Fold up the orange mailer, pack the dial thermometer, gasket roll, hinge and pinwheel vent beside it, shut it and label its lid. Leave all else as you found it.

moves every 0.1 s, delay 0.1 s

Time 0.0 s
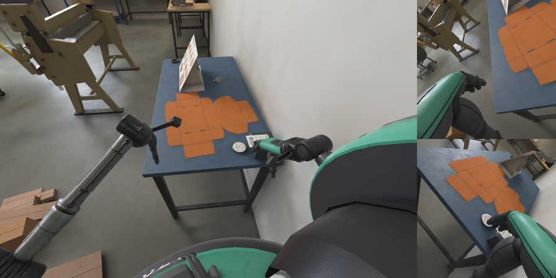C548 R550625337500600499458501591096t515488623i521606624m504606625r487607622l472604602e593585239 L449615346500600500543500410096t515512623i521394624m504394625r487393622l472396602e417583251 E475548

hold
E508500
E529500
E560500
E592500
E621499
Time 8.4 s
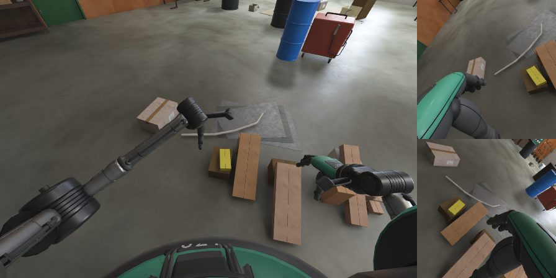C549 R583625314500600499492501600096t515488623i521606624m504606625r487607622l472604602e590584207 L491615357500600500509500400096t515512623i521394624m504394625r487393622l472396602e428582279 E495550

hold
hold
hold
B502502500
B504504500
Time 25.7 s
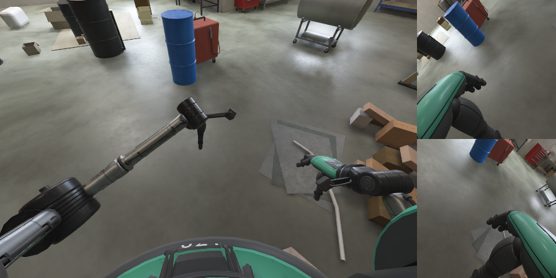C549 R583624314500600499492501600096t515488623i521606624m504606625r487607622l472604602e590584206 L491615357500600500509500400096t515512623i521394624m504394625r487393622l472396602e429582277 E495550

B518505490
B516504491
B514504492
B513503493
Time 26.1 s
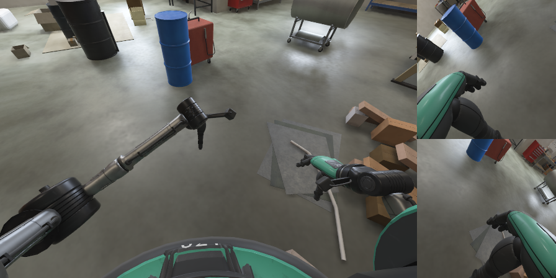C549 R583625314500600499492501600096t515488623i521606624m504606625r487607622l472604602e590584206 L491615357500600500509500400096t515512623i521394624m504394625r487393622l472396602e429582277 E495550

B512503493
B511503494
B509502495
B507502496
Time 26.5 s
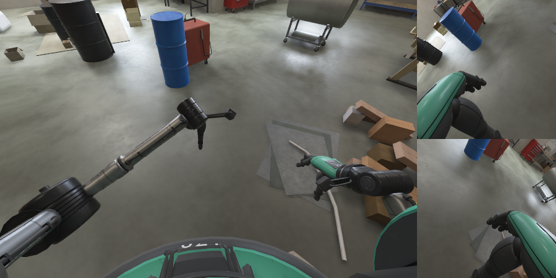C549 R583625314500600499492501600096t515488623i521606624m504606625r487607622l472604602e590584207 L491615357500600500509500400096t515512623i521394624m504394625r487393622l472396602e428582278 E495550

B506502497
B505501498
B503500498
hold
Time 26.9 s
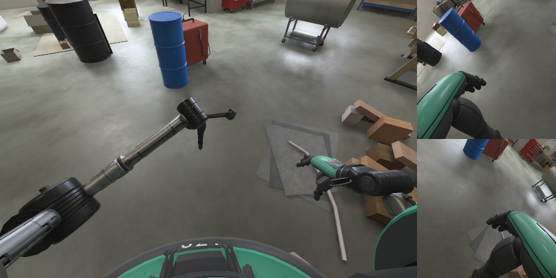C549 R583624314500600499492501600096t515488623i521606624m504606625r487607622l472604602e590584207 L491614357500600500509500400096t515512623i521394624m504394625r487393622l472396602e428582278 E495550

hold
B501500500
B503501499
B505501499
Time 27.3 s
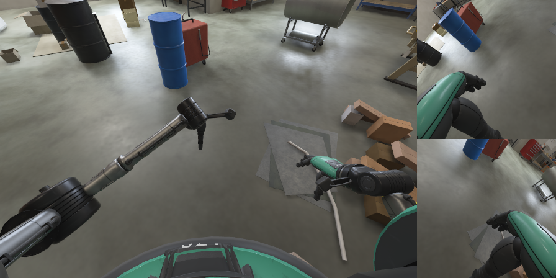C549 R583624314500600499492501600096t515488623i521606624m504606625r487607622l472604602e590584207 L491614357500600500509500400096t515512623i521394624m504394625r487393622l472396602e428582279 E495550

B507501498
B508501498
B509502498
B511502497
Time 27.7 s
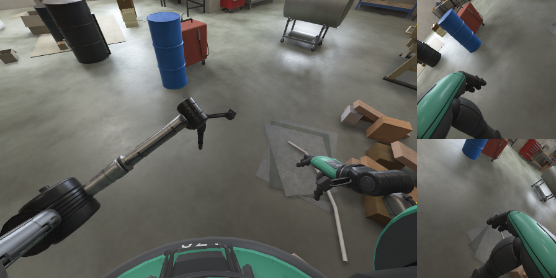C549 R583625314500600499492501600096t515488623i521606624m504606625r487607622l472604602e590584206 L491615357500600500509500400096t515512623i521394624m504394625r487393622l472396602e428582278 E495550

B512502497
B513502496
B515502496
B517503496
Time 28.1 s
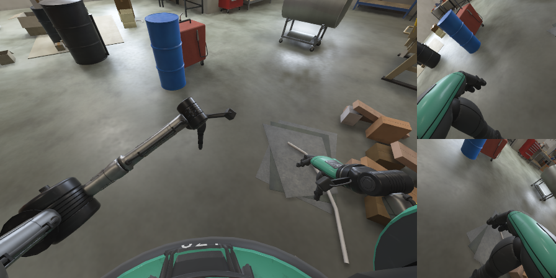C549 R583624314500600499492501600096t515488623i521606624m504606625r487607622l472604602e590584207 L491614357500600500509500400096t515512623i521394624m504394625r487393622l472396602e428582278 E495550

B518503496
B519503495
B521503494
B522504494
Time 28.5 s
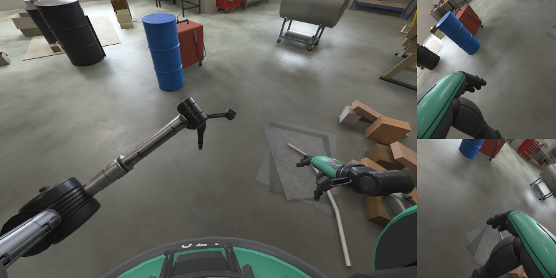C549 R583624314500600499492501600096t515488623i521606624m504606625r487607622l472604602e590584206 L491614357500600500509500400096t515512623i521394624m504394625r487393622l472396602e429582277 E495550

B523504494
B524504494
B526504493
B527504493
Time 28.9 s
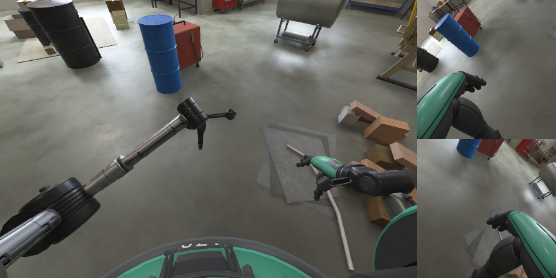C549 R583624314500600499492501600096t515488623i521606624m504606625r487607622l472604602e590584206 L491614357500600500509500400096t515512623i521394624m504394625r487393622l472396602e429582277 E495550

B528504493
B530505492
B531505492
B532505492
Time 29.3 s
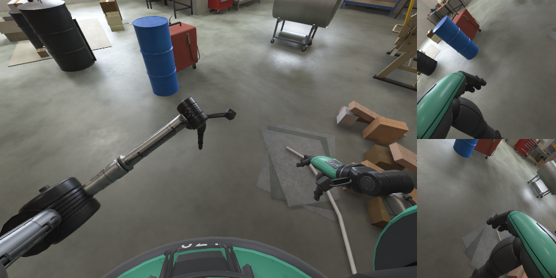C549 R583625314500600499492501600096t515488623i521606624m504606625r487607622l472604602e590584206 L491614357500600500509500400096t515512623i521394624m504394625r487393622l472396602e428582277 E495550

B533505491
B534505491
B535505491
B536506491
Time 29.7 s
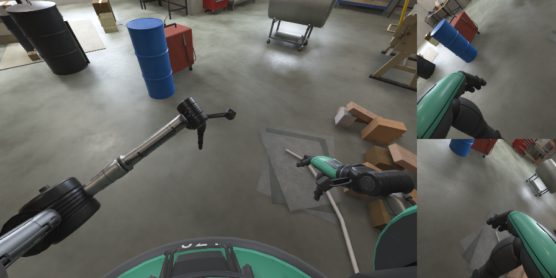C549 R583624314500600499492501600096t515488623i521606624m504606625r487607622l472604602e590584206 L491614357500600500509500400096t515512623i521394624m504394625r487393622l472396602e429582277 E495550

B537506490
B538506490
B540506490
B541506489
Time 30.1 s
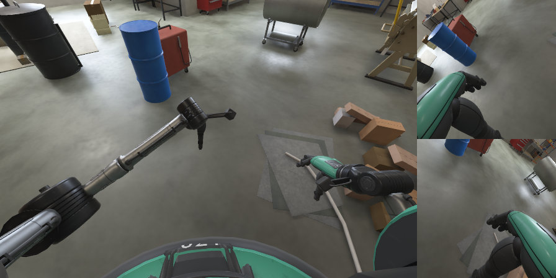C549 R583624314500600499492501600096t515488623i521606624m504606625r487607622l472604602e591584205 L491614357500600500509500400096t515512623i521394624m504394625r487393622l472396602e429582276 E495550

B541506489
B541507489
B542507489
B544507489
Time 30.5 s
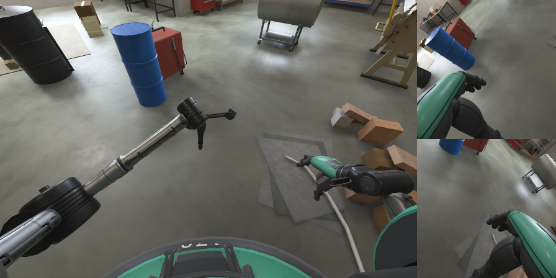C549 R583625314500600499492501600096t515488623i521606624m504606625r487607622l472604602e590584205 L491615357500600500509500400096t515512623i521394624m504394625r487393622l472396602e428582276 E495550

B544507489
B545507488
B546507488
B546507488
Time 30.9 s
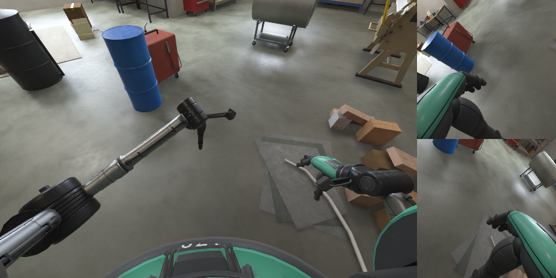C549 R583624314500600499492501600096t515488623i521606624m504606625r487607622l472604602e591584205 L491614357500600500509500400096t515512623i521394624m504394625r487393622l472396602e429582276 E495550

B546507488
B547507488
B548507487
B548507487
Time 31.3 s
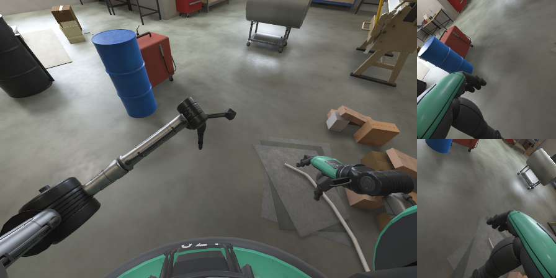C549 R583624314500600499492501600096t515488623i521606624m504606625r487607622l472604602e591584205 L491614357500600500509500400096t515512623i521394624m504394625r487393622l472396602e429582276 E495550

B548508487
B549508488
B549508487
B549507487
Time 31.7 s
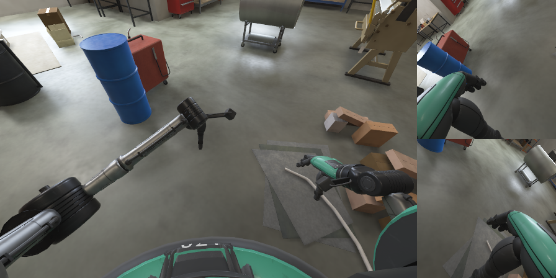C549 R583624314500600499492501600096t515488623i521606624m504606625r487607622l472604602e591584205 L491614357500600500509500400096t515512623i521394624m504394625r487393622l472396602e429582276 E495550

B550507487
B550508487
B550508487
B550508487
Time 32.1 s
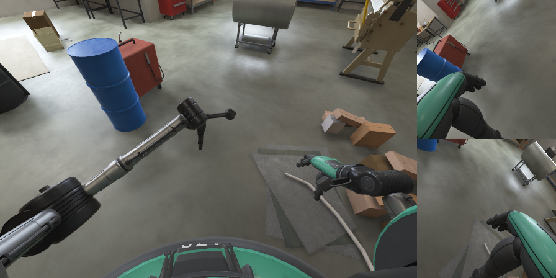C549 R583625314500600499492501600096t515488623i521606624m504606625r487607622l472604602e590584205 L491615357500600500509500400096t515512623i521394624m504394625r487393622l472396602e429582276 E495550

B550507487
B550508487
B550508487
B550508487
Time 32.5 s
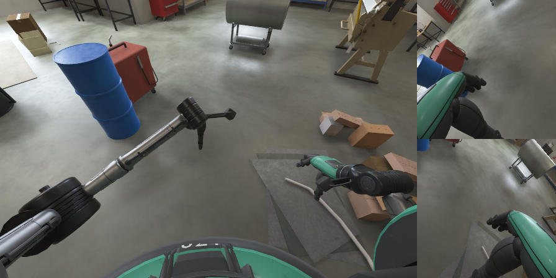C549 R583625314500600499492501600096t515488623i521606624m504606625r487607622l472604602e591584205 L491614357500600500509500400096t515512623i521394624m504394625r487393622l472396602e429582276 E495550

B550507487
B550507487
B549507487
B549508487
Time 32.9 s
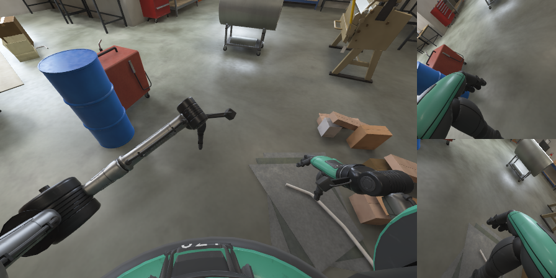C549 R583624314500600499492501600096t515488623i521606624m504606625r487607622l472604602e591584205 L491615357500600500509500400096t515512623i521394624m504394625r487393622l472396602e429582276 E495550

B549508488
B548508488
B548507487
B548507487
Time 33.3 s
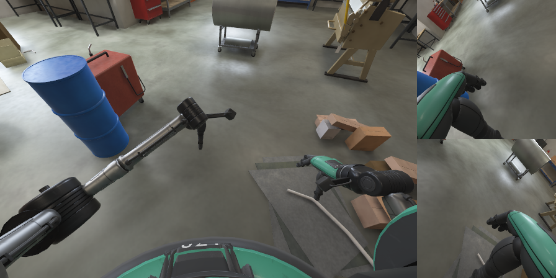C549 R583624314500600499492501600096t515488623i521606624m504606625r487607622l472604602e591584205 L491615357500600500509500400096t515512623i521394624m504394625r487393622l472396602e429582276 E495550

B547507488
B546507488
B546507488
B546507488
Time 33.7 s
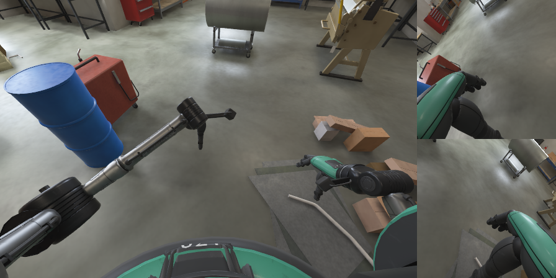C549 R583625314500600499492501600096t515488623i521606624m504606625r487607622l472604602e591584205 L491615357500600500509500400096t515512623i521394624m504394625r487393622l472396602e429582276 E495550

B545507488
B544507489
B543507489
B542507489
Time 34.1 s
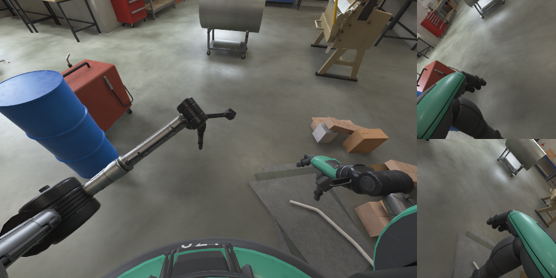C549 R583625314500600499492501600096t515488623i521606624m504606625r487607622l472604602e591584205 L491615357500600500509500400096t515512623i521394624m504394625r487393622l472396602e429582276 E495550

B542506489
B541506489
B540506489
B539506490
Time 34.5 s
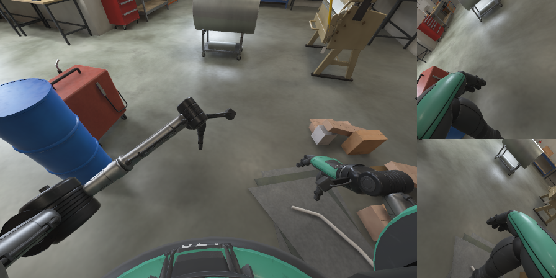C549 R583625314500600499492501600096t515488623i521606624m504606625r487607622l472604602e591584205 L491615357500600500509500400096t515512623i521394624m504394625r487393622l472396602e429582276 E495550

B538506490
B537506490
B536506491
B535506491
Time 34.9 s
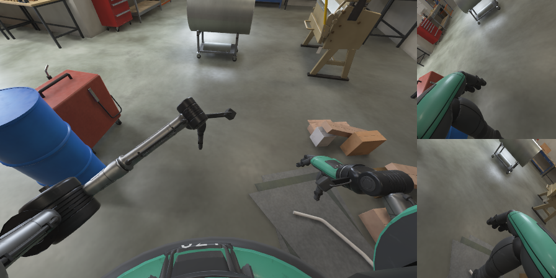C549 R583624314500600499492501600096t515488623i521606624m504606625r487607622l472604602e591584205 L491615357500600500509500400096t515512623i521394624m504394625r487393622l472396602e429582276 E495550

B534505491
B533505491
B532505492
B531505492
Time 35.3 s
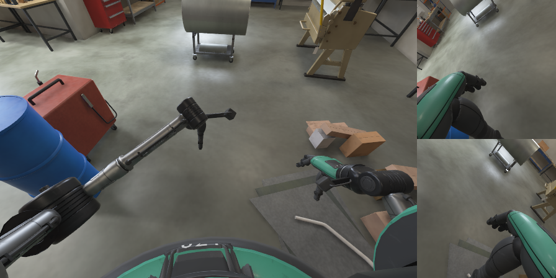C549 R583625314500600499492501600096t515488623i521606624m504606625r487607622l472604602e590584205 L491615357500600500509500400096t515512623i521394624m504394625r487393622l472396602e429582276 E495550

B530505492
B528505493
B527504493
B525504493
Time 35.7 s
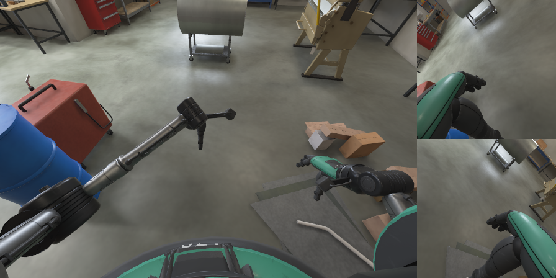C549 R583625314500600499492501600096t515488623i521606624m504606625r487607622l472604602e590584206 L491615357500600500509500400096t515512623i521394624m504394625r487393622l472396602e429582277 E495550

B524504494
B523504494
B522503494
B521503495
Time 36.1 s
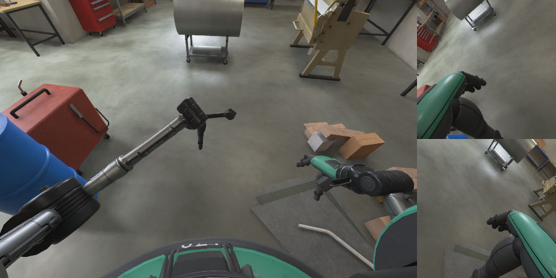C549 R583625314500600499492501600096t515488623i521606624m504606625r487607622l472604602e590584206 L491614357500600500509500400096t515512623i521394624m504394625r487393622l472396602e428582277 E495550

B519503495
B518503495
B516503496
B515502497
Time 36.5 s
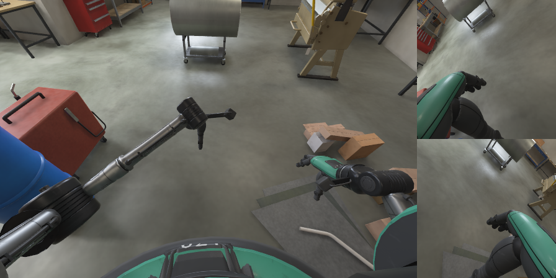C549 R583625314500600499492501600096t515488623i521606624m504606625r487607622l472604602e590584206 L491615357500600500509500400096t515512623i521394624m504394625r487393622l472396602e428582277 E495550

B513502497
B512502496
B510502497
B509501498
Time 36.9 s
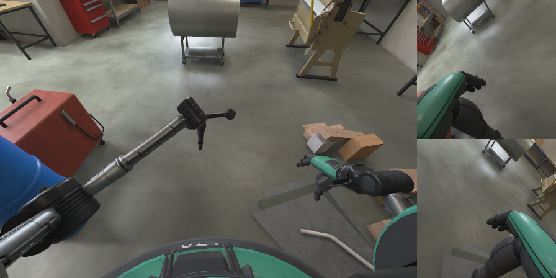C549 R583625314500600499492501600096t515488623i521606624m504606625r487607622l472604602e590584206 L491615357500600500509500400096t515512623i521394624m504394625r487393622l472396602e428582278 E495550

B508501498
B506501498
B505501499
hold
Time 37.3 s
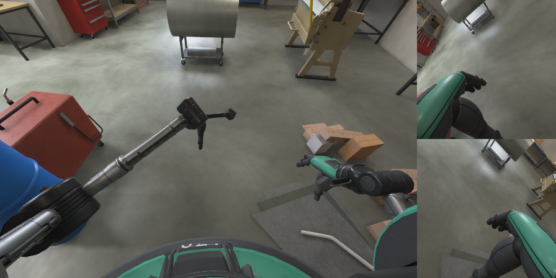C549 R583625314500600499492501600096t515488623i521606624m504606625r487607622l472604602e590584207 L491615357500600500509500400096t515512623i521394624m504394625r487393622l472396602e428582278 E495550

hold
hold
hold
hold
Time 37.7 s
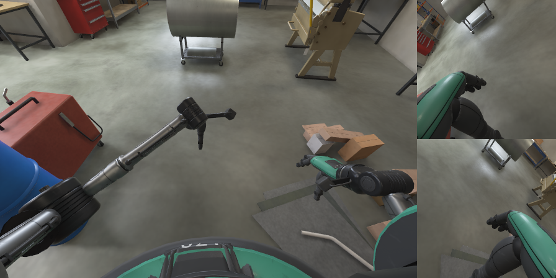C549 R583624314500600499492501600096t515488623i521606624m504606625r487607622l472604602e590584207 L491614357500600500509500400096t515512623i521394624m504394625r487393622l472396602e428582279 E495550

B501500499
B503501499
B505501498
B506502498
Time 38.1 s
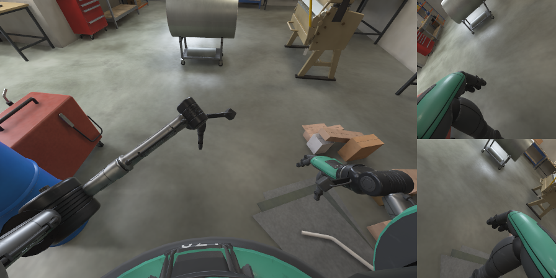C549 R583624314500600499492501600096t515488623i521606624m504606625r487607622l472604602e590584207 L491614357500600500509500400096t515512623i521394624m504394625r487393622l472396602e428582279 E495550

B508502497
B509502496
B510502495
B512503495
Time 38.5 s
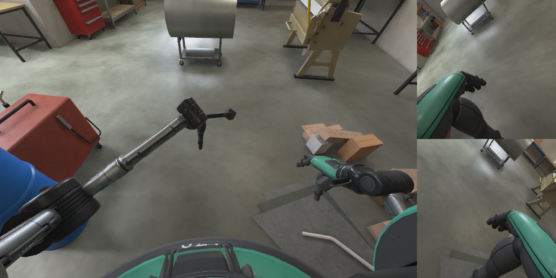C549 R583624314500600499492501600096t515488623i521606624m504606625r487607622l472604602e590584207 L491614357500600500509500400096t515512623i521394624m504394625r487393622l472396602e428582278 E495550

B514503495
B515504494
B516504493
B518504492
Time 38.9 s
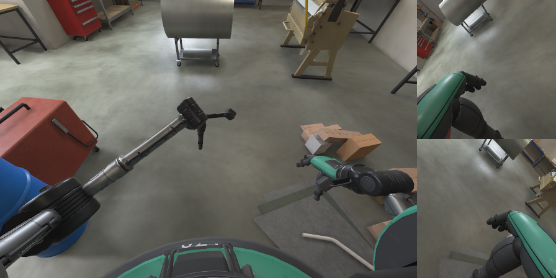C549 R583625314500600499492501600096t515488623i521606624m504606625r487607622l472604602e590584206 L491614357500600500509500400096t515512623i521394624m504394625r487393622l472396602e428582278 E495550

B519504492
B520505492
B522506491
B523506490
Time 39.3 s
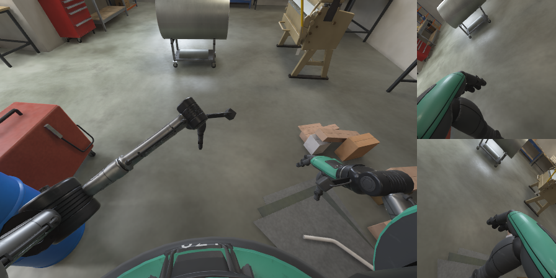C549 R583625314500600499492501600096t515488623i521606624m504606625r487607622l472604602e590584206 L491614357500600500509500400096t515512623i521394624m504394625r487393622l472396602e428582277 E495550

B524506489
B526506489
B528506489
B528506488
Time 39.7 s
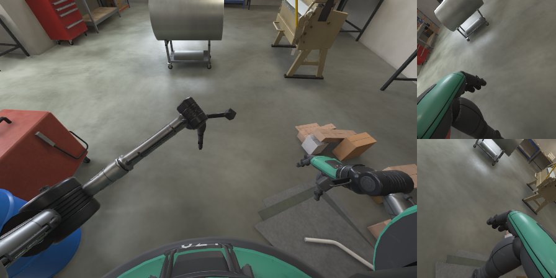C549 R583624314500600499492501600096t515488623i521606624m504606625r487607622l472604602e591584206 L491614357500600500509500400096t515512623i521394624m504394625r487393622l472396602e429582277 E495550

B529507487
B531508487
B532508487
B533508486
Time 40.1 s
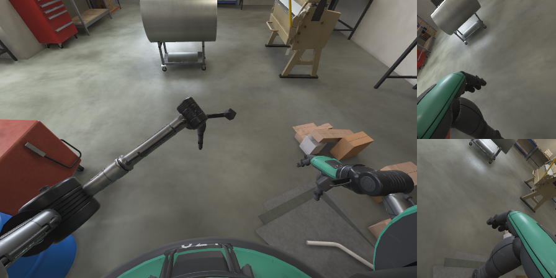C549 R583624314500600499492501600096t515488623i521606624m504606625r487607622l472604602e590584206 L491614357500600500509500400096t515512623i521394624m504394625r487393622l472396602e428582277 E495550

B535508485
B536508485
B536508485
B537508484
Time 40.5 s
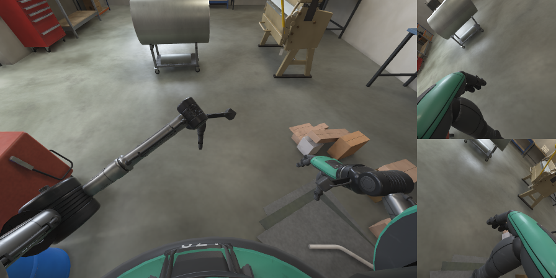C549 R583625314500600499492501600096t515488623i521606624m504606625r487607622l472604602e591584206 L491614357500600500509500400096t515512623i521394624m504394625r487393622l472396602e429582276 E495550

B539509484
B540509483
B540510483
B541510483
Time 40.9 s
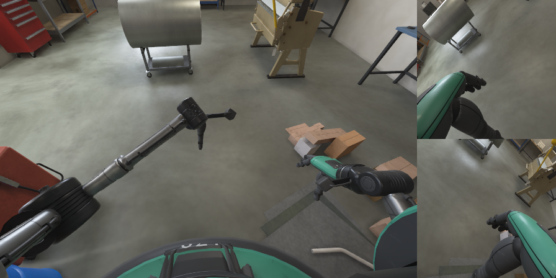C549 R583624314500600499492501600096t515488623i521606624m504606625r487607622l472604602e591584206 L491614357500600500509500400096t515512623i521394624m504394625r487393622l472396602e429582276 E495550

B542510483
B543509482
B543510481
B544510481
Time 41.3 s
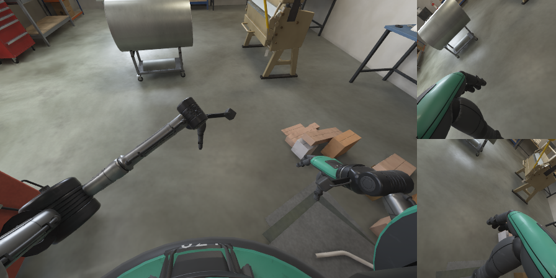C549 R583624314500600499492501600096t515488623i521606624m504606625r487607622l472604602e591584206 L491614357500600500509500400096t515512623i521394624m504394625r487393622l472396602e429582276 E495550

B545510481
B546510481
B547511480
B547511480
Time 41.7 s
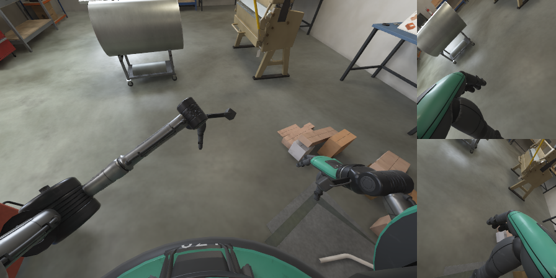C549 R583624314500600499492501600096t515488623i521606624m504606625r487607622l472604602e591584205 L491614357500600500509500400096t515512623i521394624m504394625r487393622l472396602e429582276 E495550

B547511480
B548511480
B548511480
B548511480
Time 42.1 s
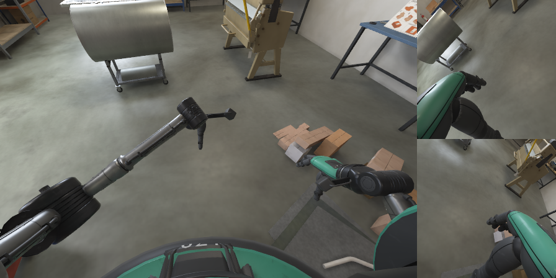C549 R583624314500600499492501600096t515488623i521606624m504606625r487607622l472604602e591584205 L491614357500600500509500400096t515512623i521394624m504394625r487393622l472396602e429582276 E495550

B549511479
B550511479
B550511479
B549512479
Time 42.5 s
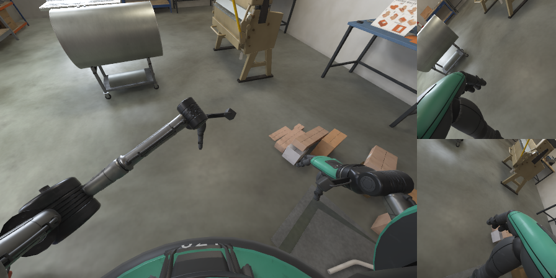C549 R583624314500600499492501600096t515488623i521606624m504606625r487607622l472604602e591584205 L491614357500600500509500400096t515512623i521394624m504394625r487393622l472396602e429582276 E495550

B549512479
B550511479
B550511479
B550511479
